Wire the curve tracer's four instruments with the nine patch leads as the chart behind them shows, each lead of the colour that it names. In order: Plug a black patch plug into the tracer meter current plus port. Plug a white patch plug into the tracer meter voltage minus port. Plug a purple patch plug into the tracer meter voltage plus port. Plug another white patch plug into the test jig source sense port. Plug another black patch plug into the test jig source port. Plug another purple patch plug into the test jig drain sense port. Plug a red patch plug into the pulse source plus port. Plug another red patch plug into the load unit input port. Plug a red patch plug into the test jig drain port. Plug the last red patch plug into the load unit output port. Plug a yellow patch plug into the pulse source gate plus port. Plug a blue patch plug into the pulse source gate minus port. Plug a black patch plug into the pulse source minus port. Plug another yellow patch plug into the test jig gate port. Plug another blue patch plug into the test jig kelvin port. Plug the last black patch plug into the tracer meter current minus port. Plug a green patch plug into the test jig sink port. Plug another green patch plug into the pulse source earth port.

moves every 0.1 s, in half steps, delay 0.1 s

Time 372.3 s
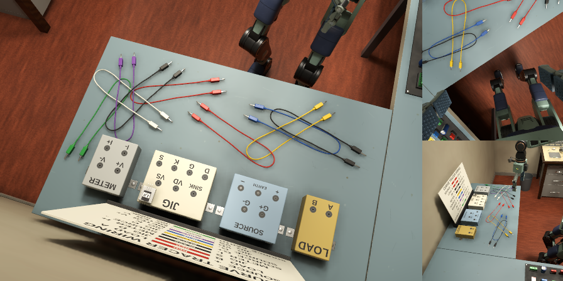C573 R541655370500600500419500558138e578565447

hold
B503498500
B512493500
B524487500
B535480500
B543475500
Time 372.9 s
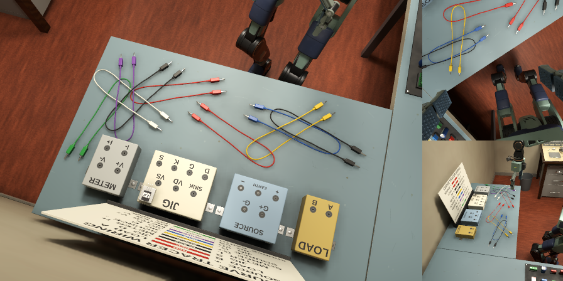C573 R534655367500600499419500558138e573565445

B550471500
B553470500
B553470500
B552470500
B547473500
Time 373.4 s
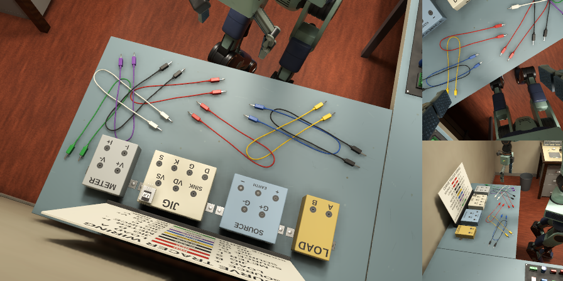C573 R505655354500600499419500558138e545565432

B540477500
B530483499
B519489499
hold
hold
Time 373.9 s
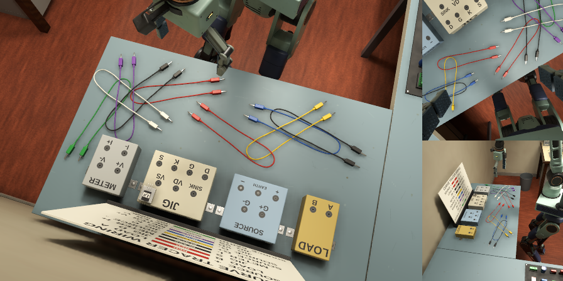C573 R486655346500600500419500558138e524565422

hold
hold
hold
hold
hold
R486522515503502497460
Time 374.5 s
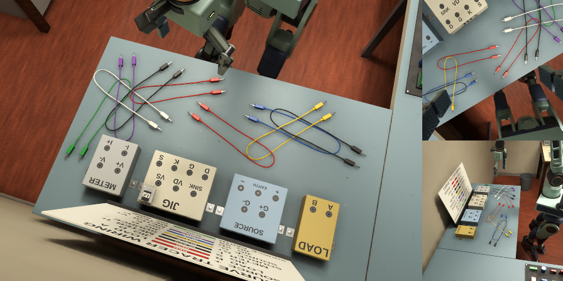C573 R487655346500600500419500558138e524565422

R473544532507502493460
R462560545515506487460
R460564549521508481460
R460566549523508477460
R460566549524508479460
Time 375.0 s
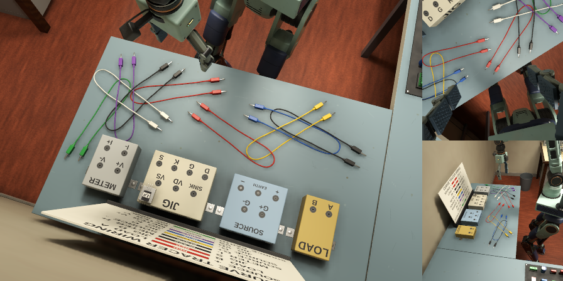C573 R480667355509599510421502561105e520567415

R460566549524508479460
R462566547524508479460
R462568547522510480465
R463572546524510479500
R465572542524508479500
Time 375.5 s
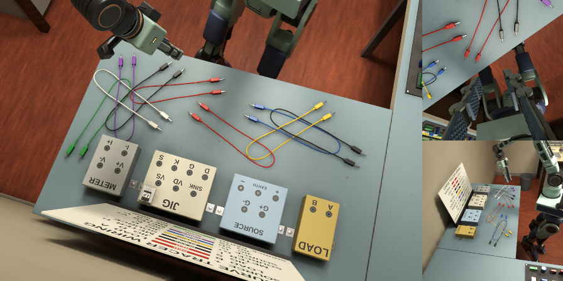C573 R469685368531590529427503568032e504579397

R467574541522508480500
R470576538522508480500
R473580535522508480500
R477582528522508480500
R482580524519506483500
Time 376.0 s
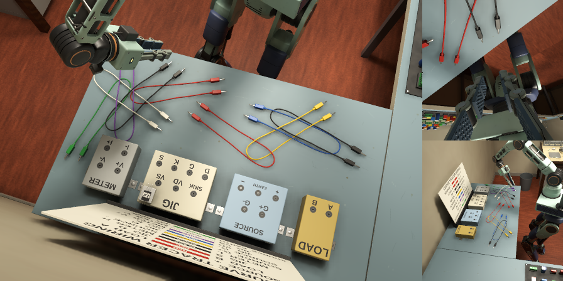C573 R460705378551574544433502575026e484602383

R486570520510504491500
R489556515503502497500
R495530507
R499512501501500501500
hold
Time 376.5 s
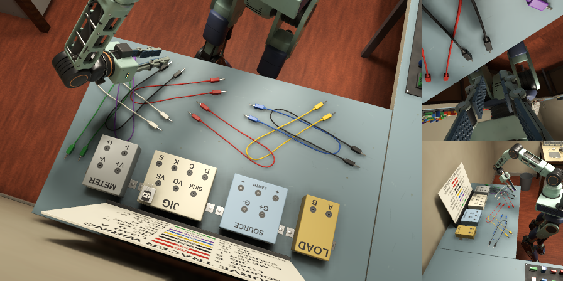C573 R457722383559564549436501577026e474620380

hold
R497524503499502501500
R494550505
R491564505499504499500e483550493
R494560503
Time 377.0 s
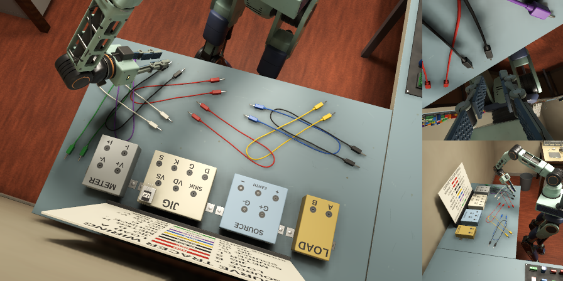C573 R456727383559564548437500578026e472624379

R499548501499502501500
R499534501
R500520500
R500510500
hold
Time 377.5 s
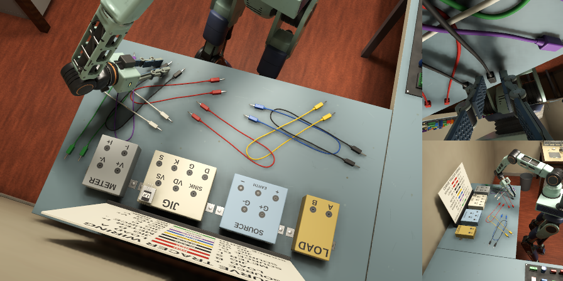C573 R455737384560564547438500579026e470633378

hold
R500510500499500501490
R500510500499500501490
R500510500499500501490
R501510499499500501479
hold
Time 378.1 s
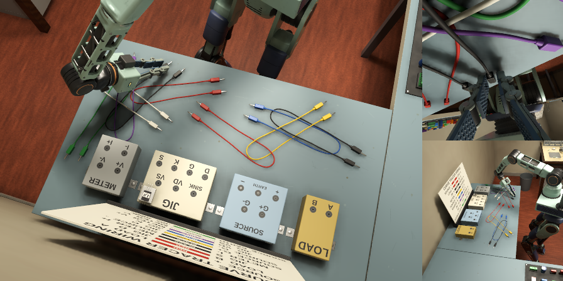C573 R455737384561564547438500579017e470633378

hold
hold
hold
R500494497
R496468493
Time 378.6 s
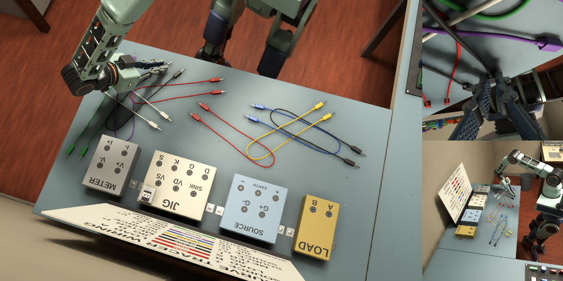C573 R455738384561564547438500579011e470633378

R494436487494498505500
R491416481488496511500
R488418478481494515500
R486430475476494519500
R486442472473492521500
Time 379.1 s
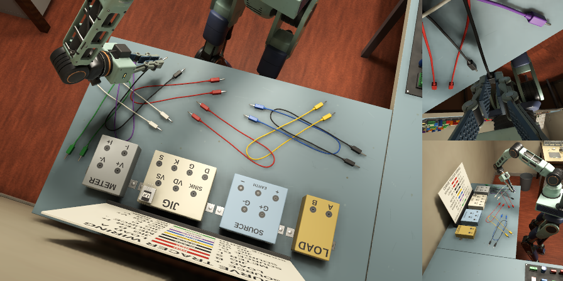C573 R453722380554573542436503577011e475615381

R483450467472492523500
R482454462472492523500
R478458458472492523500
R477464453472492523500
R475470448472492523500
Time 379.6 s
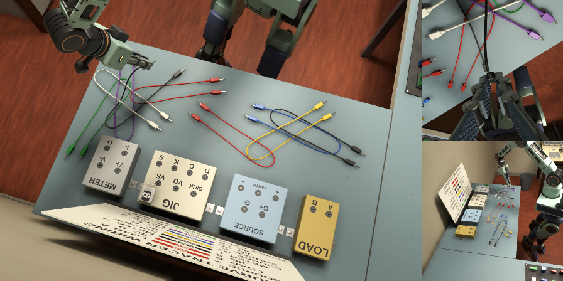C573 R449708371534591524430508571011e486594390

R473476446472492523500
R473480443470492524500
R473486443470492524500
R471490443472492523500
R469494442472492523500
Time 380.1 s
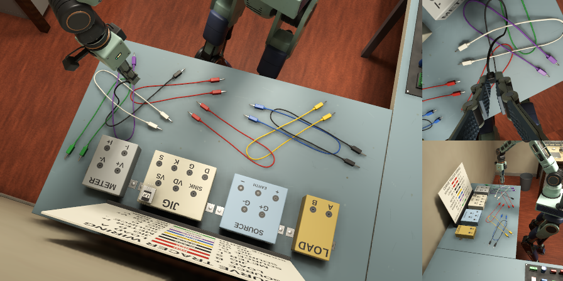C573 R442702356512599500422510562011e493584397

R472496442470494524500
R474498440470494524500
R472500442472492525500
R471502440470492524500
R472504442470492524500
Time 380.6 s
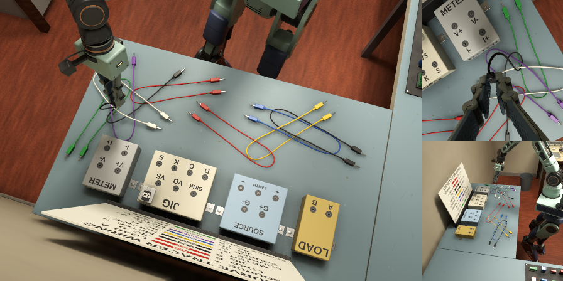C573 R434701340492596474416507554011e494581401

R472510445470492524500
R473516443472492523500
R475526448473492521500
R477542453476492519500
R485548465481496512500
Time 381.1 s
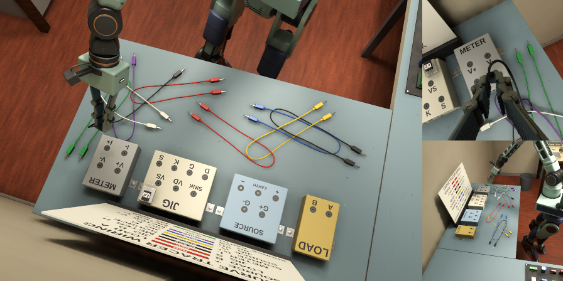C573 R426705324475583450411501546011e482585408

R491546481488498505500
R499534493
hold
R501504501
hold
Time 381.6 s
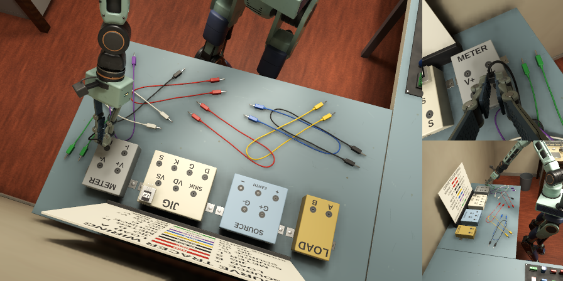C573 R424714320471576442410500544011e466596414

hold
hold
R500510500
R499520499499500501500
R497526500
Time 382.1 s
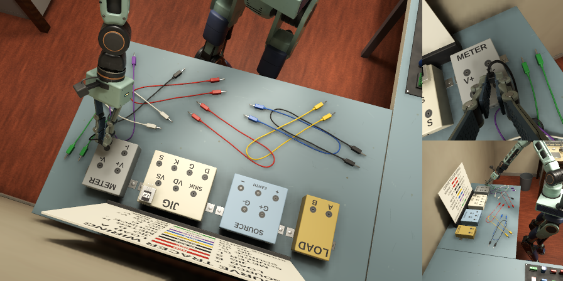C573 R424716320472577442410500544011e466596414

R499526501499498501500e475526511
R500522500e480524507
R501520499e484520503
R500516497e492512500
Re496506498
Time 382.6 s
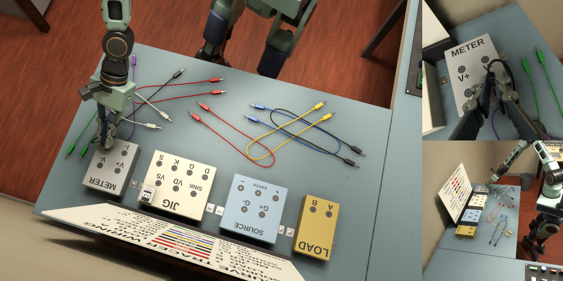C573 R424721320471576441410500544011e460602416

R501502499500500500500
R501502499
hold
R500504497
R501510499
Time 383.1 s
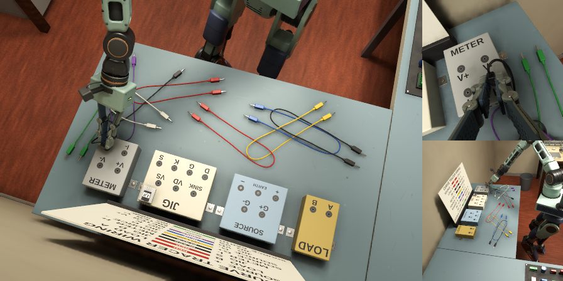C573 R424722320471576441410499544011e460603416

R501516499
R501522499501500499500
R500530497503500497500
R500534497504500496500
R499532499504500496500
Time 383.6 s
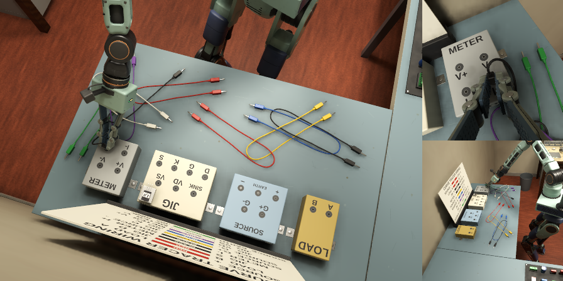C573 R424724320470575441410499544011e459605415

R499534499
hold
hold
R500522500504500496500
R500510500503500497500
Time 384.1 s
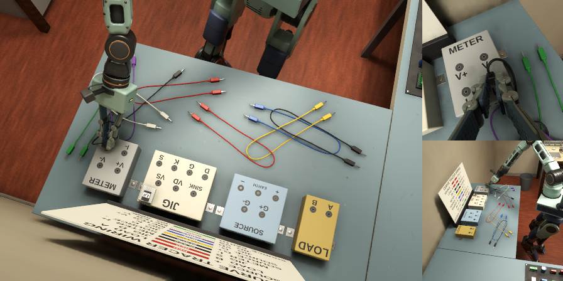C573 R424724320470575441410499544011e458605415

R500500500
R500494500501500499500
hold
R500496500
R500498500
hold
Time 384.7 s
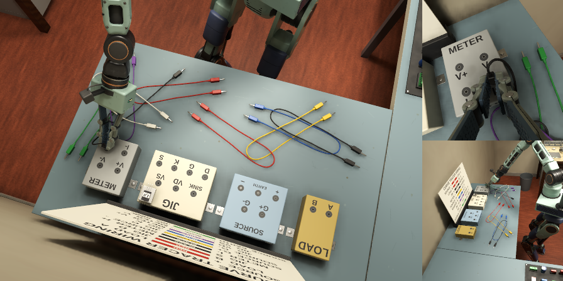C573 R424724320471576442410499544011e460604415

hold
R500498500500500500515
hold
R501498501
hold
R505488512
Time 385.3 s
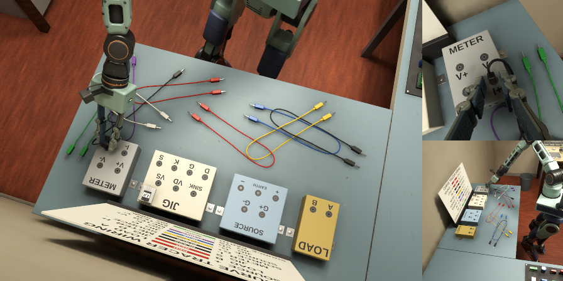C573 R424723320471576442410499544026e460604415

R514466528e509470535
R518456535502506493500e530452521
R515468529507514481500
R512482516511518474500
R507486510512520471500
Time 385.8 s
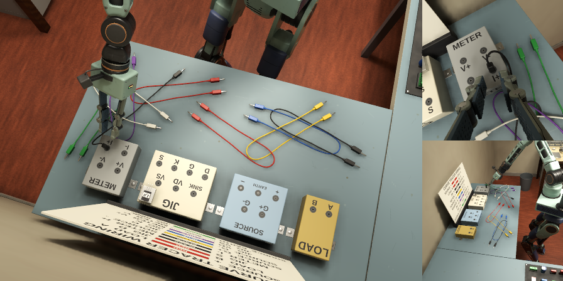C573 R427716327474580446413506550026e466594417

R505484509512520471500
R507484510513522472500
R509486510513522472500
R509490510513522472500
R508492512513520472500
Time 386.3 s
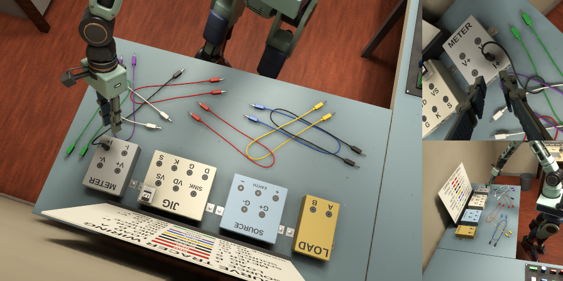C573 R430712329489590459429522567026e485588399

R511492512513520472500
R511490512512520471500
R512490511512520471500
R514494509512520471500
R517496507512520471500
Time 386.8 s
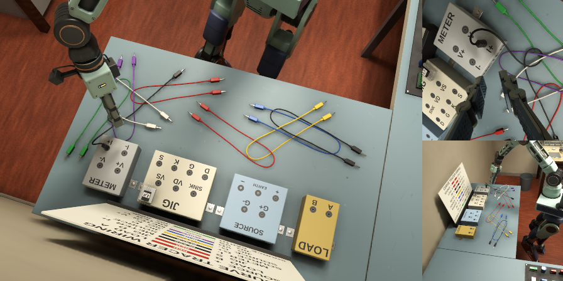C573 R433709332507595470450530581026e487591392

R515498505512520471500
R518500502512522471500
R518506500512522471500
R518508500512520471500
R516510499510520472500
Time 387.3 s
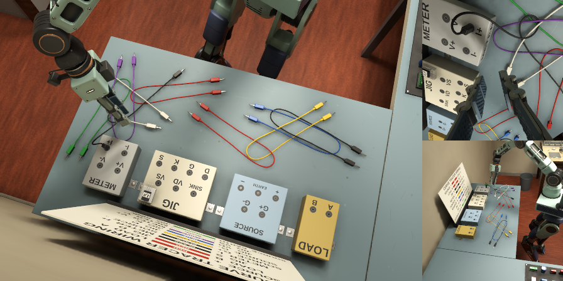C573 R437709333528593477476530592026e483598388

R514512501510520472500
R513514502512520471500
R511514501512520471500
R511514501512520471500
R511516501510520472500
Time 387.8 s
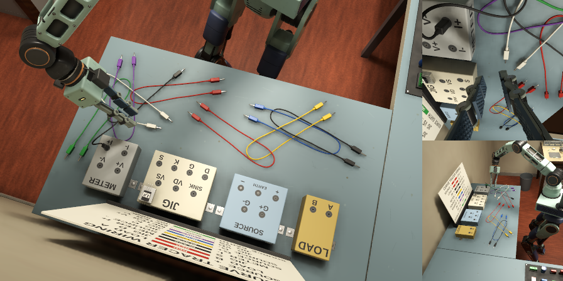C573 R441712333548585479502523597026e475609386

R510516502510520472500
R508516503512522471500
R508516500510522469500
R507518502510520472500
R508522503510518475500
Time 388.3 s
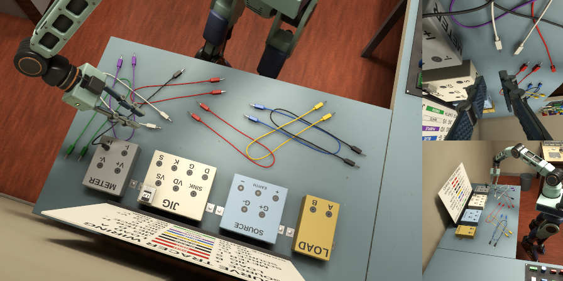C573 R444716334565572477525509596026e466623386

R510532505508516479500
R507530505504510486500
R504516504
hold
hold
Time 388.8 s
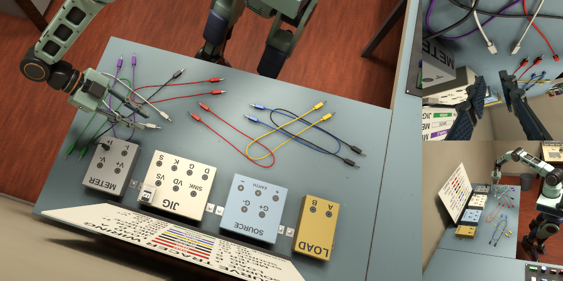C573 R445722335572564473535500594026e461632388

hold
R504524504500492500500
R508548509500484500500
R508560509500482500500
R505554506500484500500
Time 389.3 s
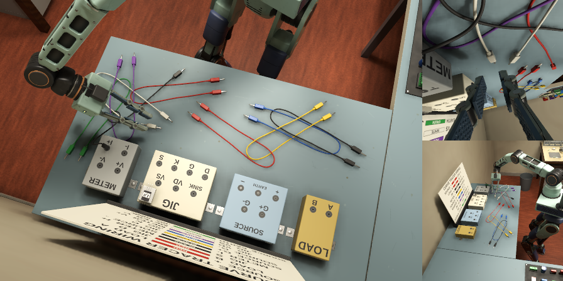C573 R446729336574564479527500596026e460637387

R503544503499490501500
R501534501
R500518500
hold
hold
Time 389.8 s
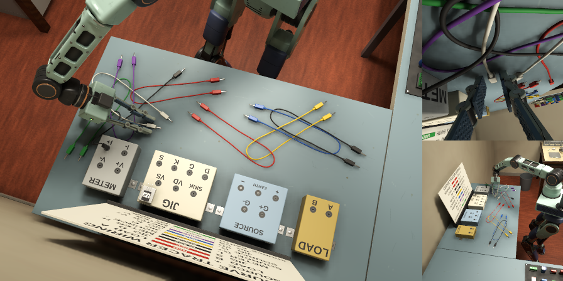C573 R447737337575564483521501598026e459648386

R500506500501502501490
R500506500501502501490
R500506500500500500490
R501504501500500500483
hold
R499504499
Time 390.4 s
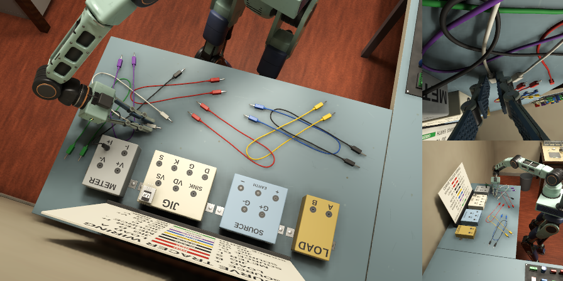C573 R447737337575564483522501598012e459648386

hold
hold
R497490497
R496462496
R495438494498496507500
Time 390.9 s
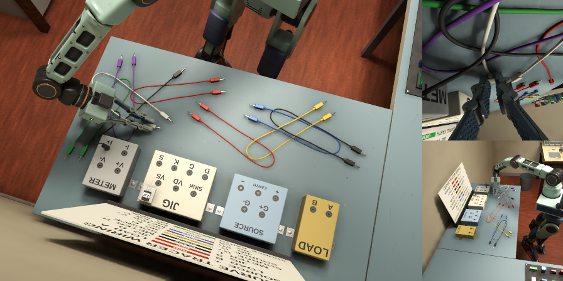C573 R446737336575564483522501598011e459648386

R495430494493488517500
R495440494489484523500e533416483
R493452495487480528500
R492462494487480528500
R491464492487480528500
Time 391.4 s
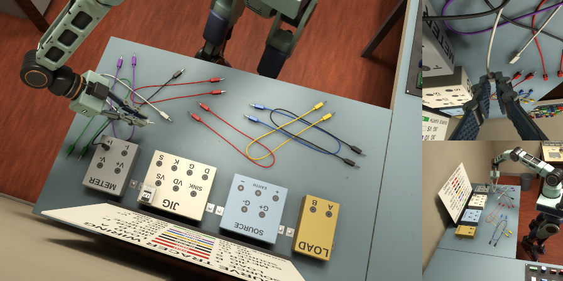C573 R445721335565574485510511599011e466628384

R491466492487480528500
R492466491486480529500
R491468490487480530500
R488466487488480529500
R485468484487480528500
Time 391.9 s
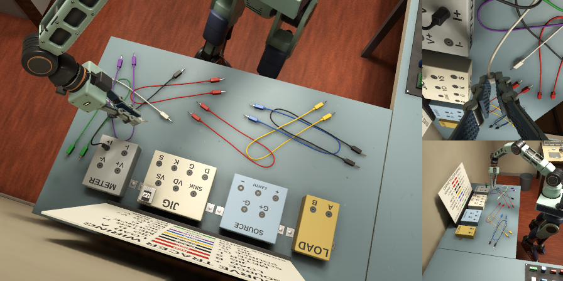C573 R443712333546588485487523596011e476610384

R484470485487480528500
R483472483486480529500
R481474479486480529500
R480478478486480529500
R477482475486480529500
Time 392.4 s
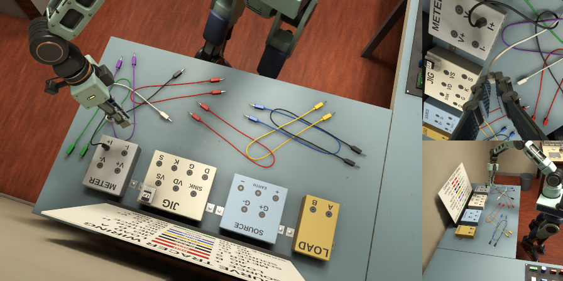C573 R438704328524595480463529588011e485598386

R476484473486480529500
R476490473487480530500
R475494472487482530500
R475494472486482529500
R475498472486480529500
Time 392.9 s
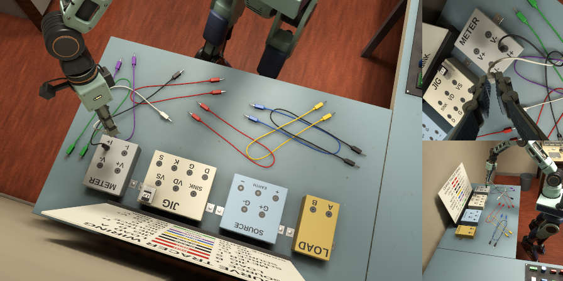C573 R432701321503595470440525576011e491592389

R475500472487480528500
R475504472486480529500
R475506472486480529500
R477510475486480529500
R479516473484480527500
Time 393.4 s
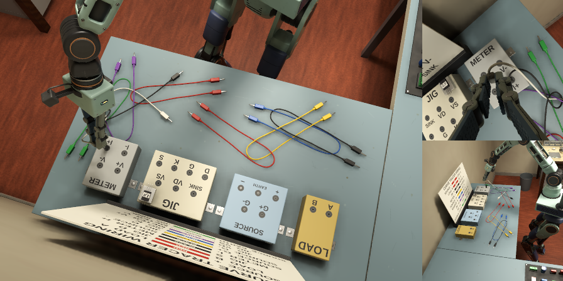C573 R425701313484589457421515559011e490590392

R481528476484480527500
R484542482486482526500
R489544488489486521500
R495542494
R499532499497498503500
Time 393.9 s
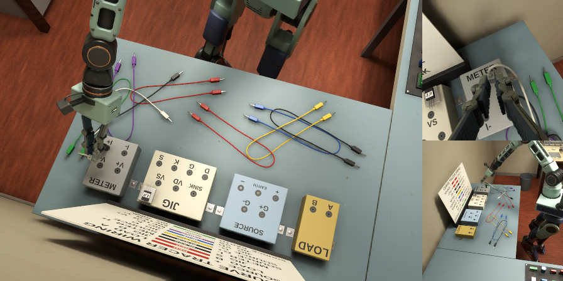C573 R420709307472577443410501544011e474596401

R500516500
hold
hold
hold
R500516500
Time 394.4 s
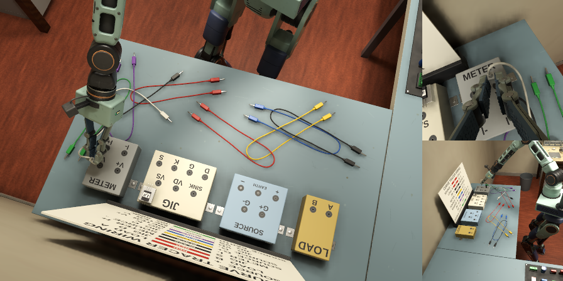C573 R420713307472576442410500543011e470599403

R500532500501500501500
R499536499
R500532500
R501526501
R500534500
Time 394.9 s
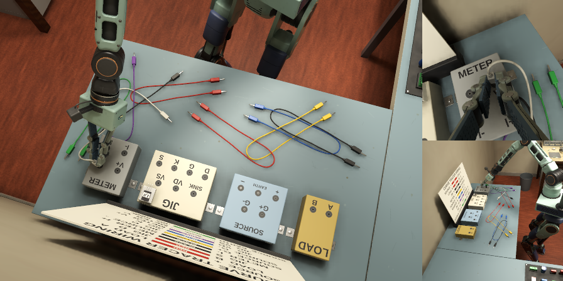C573 R420719307471576442410499543011e466603402

R500530497501500499500
R500530497504500499500
R500538497
R500538497
R500536497503500497500
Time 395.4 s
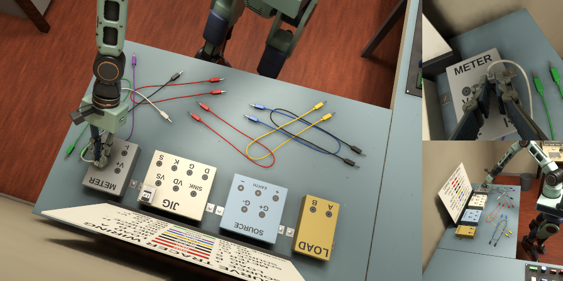C573 R420723307472577443410499543011e465606401

hold
hold
R501522499501500499500
R501510499500500500500
R501500499
